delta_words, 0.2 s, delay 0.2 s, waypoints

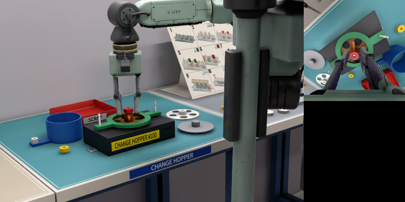R -77 381 1281, 0 100 0, -100 0 -3, 32. Base. Camera 479, -1 28 96, 100 3 0

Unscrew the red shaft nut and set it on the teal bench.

R left 1 cw 55 B500500500
